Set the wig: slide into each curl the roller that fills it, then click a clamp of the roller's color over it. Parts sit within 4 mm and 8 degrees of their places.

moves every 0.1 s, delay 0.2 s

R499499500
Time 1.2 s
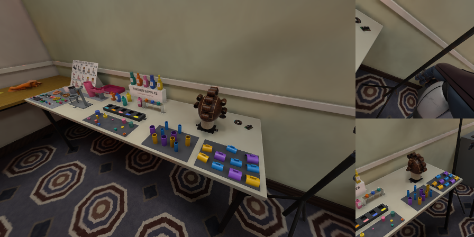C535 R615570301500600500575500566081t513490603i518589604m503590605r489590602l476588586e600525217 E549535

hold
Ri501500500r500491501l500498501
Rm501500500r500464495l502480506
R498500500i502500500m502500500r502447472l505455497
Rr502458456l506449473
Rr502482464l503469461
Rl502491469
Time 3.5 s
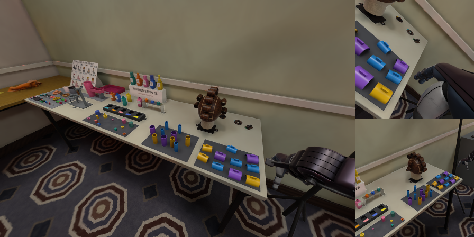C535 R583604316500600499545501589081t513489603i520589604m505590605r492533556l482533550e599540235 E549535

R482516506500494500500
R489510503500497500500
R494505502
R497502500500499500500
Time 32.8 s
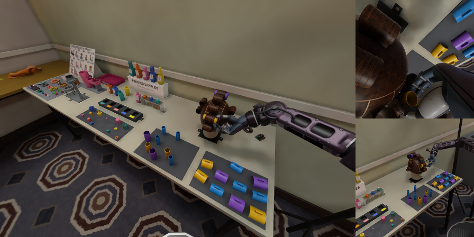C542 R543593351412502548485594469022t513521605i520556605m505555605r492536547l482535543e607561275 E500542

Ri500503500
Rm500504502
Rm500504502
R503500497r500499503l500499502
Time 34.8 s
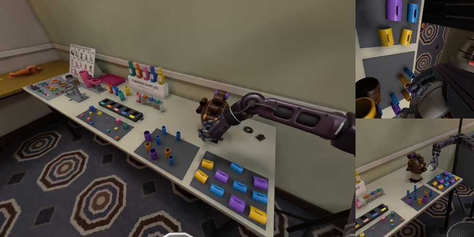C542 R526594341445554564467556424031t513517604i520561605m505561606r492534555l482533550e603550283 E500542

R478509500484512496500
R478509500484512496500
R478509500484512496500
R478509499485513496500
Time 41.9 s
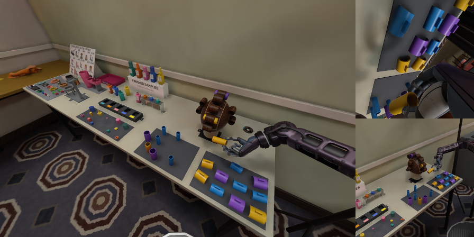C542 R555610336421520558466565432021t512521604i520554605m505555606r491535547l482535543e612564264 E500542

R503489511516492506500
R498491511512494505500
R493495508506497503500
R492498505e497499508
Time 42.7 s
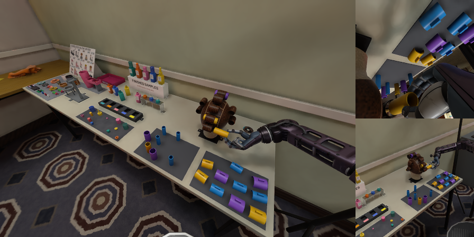C542 R555605341414499551467576445021t512521604i520554605m505555606r491535547l482535543e610566268 E500542

hold
R497499501500498500500
R494499503501496500500
R491500505
R488500507
R485499508
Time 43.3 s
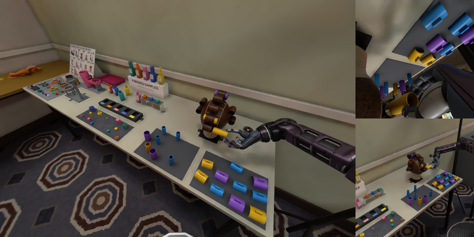C542 R554605342412499548469577444021t512521604i520554605m505555606r491535547l482535543e610566270 E500542

R481499510
R480499510
R481500510
R485500508
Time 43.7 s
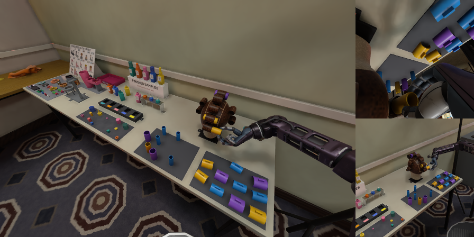C542 R546605346412499547469577444021t512521604i520554605m505555606r491535547l482535543e606568275 E500542

R489499505
R493499502
hold
Rt501513497m500494498r500501500
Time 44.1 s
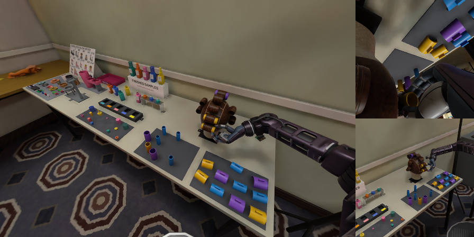C542 R542605349412499547469577444021t512520604i520554605m505555605r491535547l482535543e604569278 E500542

Rt501514496i499494498m500493497
Rt501511497i500495499m500495498
Rt500504500i500499500m500498500
Rt500499500i500501500m500501500r500499500
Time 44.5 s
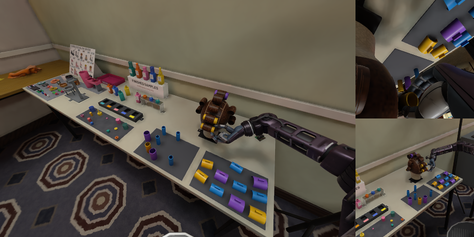C542 R542605349412499547469577444021t512520604i520554605m505554605r492536547l482535543e604569278 E500542

Rt500497500i500504500m500503500
Rt500496499i500505500m500505500
R498499500t500497500
Rm500505501
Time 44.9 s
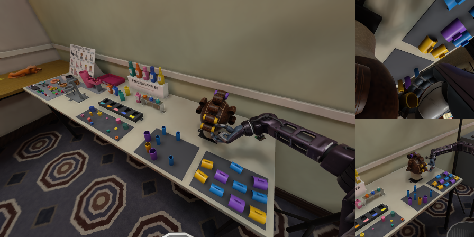C542 R542605349412499547469577444026t512517605i520556605m505555604r492535547l482535543e604569278 E500542

Rt500501500i500502500m500504501r500500502l500499502
R501499498r500500503l500498503
R507499494499500500500i500502500r500499503l501498503
R511498488497501499500r500499505l501499504
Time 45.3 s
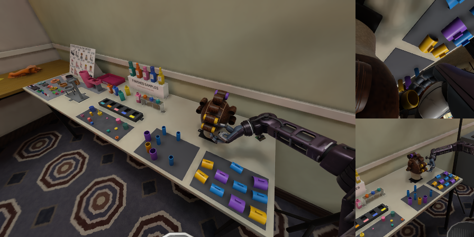C542 R541605349412499547469577444032t512516604i520560605m505561605r492535548l482534544e604569278 E500542

R505494482491505499500
R495490478486509498500r500500503l500500503
R487490479483510498500r500500502
R483492482483510498500
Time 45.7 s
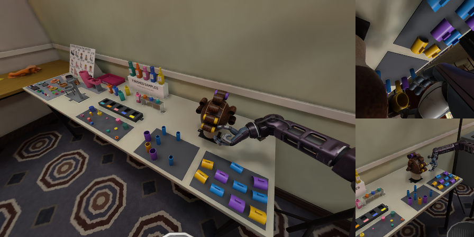C542 R544603344414504552467572439032t512516604i520561605m505562605r492534554l482533548e607567274 E500542

R480495487483510498500
R478497491483511498500
R476499496483511498500
R475499499483511498500
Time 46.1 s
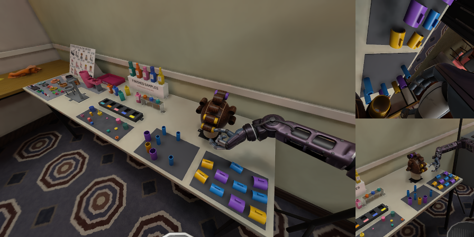C542 R538601338423520561459557429032t512517604i520561605m505562605r492534555l482533550e610563270 E500542

R474500501483511498500e492491516
R474502502483511498500
R473502504483511498500
R473502505483511498500
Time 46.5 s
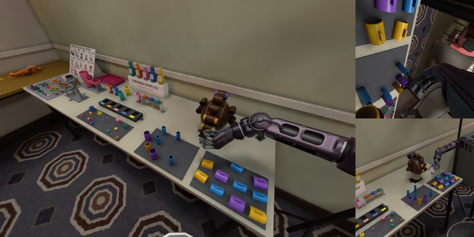C542 R527602338436540565447538424032t512517604i520561605m505562605r492534555l482533550e606559278 E500542

R472503506484512497500
R472503506484512497500
R472503507484512497500
R472503507484512498500
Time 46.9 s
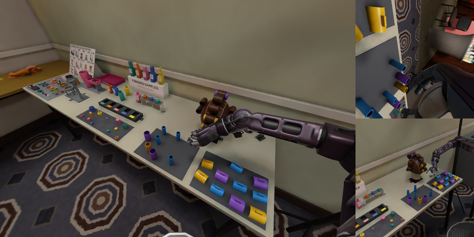C542 R516604341449558563435522427032t512517604i520561605m505562605r492534555l482533550e599555288 E500542

R471504506484512497500
R470504506484513497500
R470504506485513497500
R471504505485513497500
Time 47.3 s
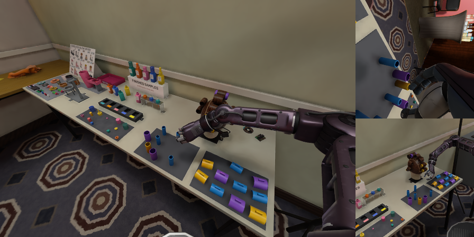C542 R506606343460572557425511434032t512517604i520561605m505562605r492534555l482533550e591552295 E500542

R470504505485513497500
R470504505485513497500
R470504504485513496500
R470505503485513496500
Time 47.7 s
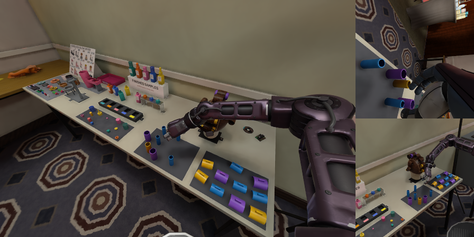C542 R493609346475586544413500450032t512517604i520561605m505562605r492534555l482533550e574546306 E500542

R470505503486514496500
R470505503486514497500
R471505502487514497500
R472507502486514496500
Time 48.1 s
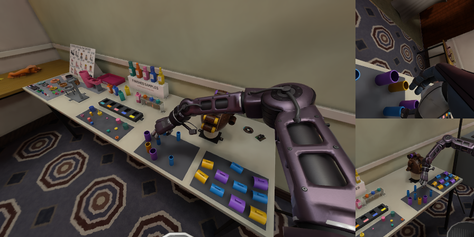C542 R483611347486594530406497466032t512517604i520561605m505562605r492534555l482533550e562543310 E500542

R472508501486514496500
R472509500487514496500
R474511500488513496500
R478513500489511497500
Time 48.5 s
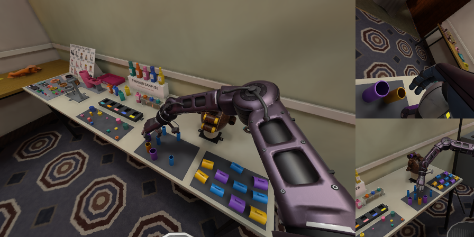C542 R470615347496599510401497489032t512517604i520561605m505562605r492534555l482533550e543544313 E500542

R487514500494507498500
R496511499
R500505499
R500502498
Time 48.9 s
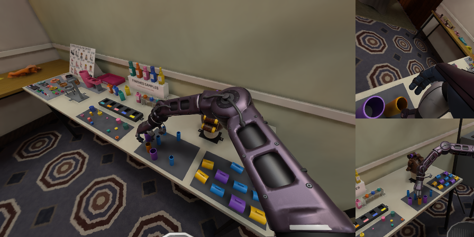C542 R465620347500600500400500500032t512517604i520561605m505562605r492534555l482533550e535547313 E500542

hold
hold
R500507500t500499500i500502500m500502500
R500514500
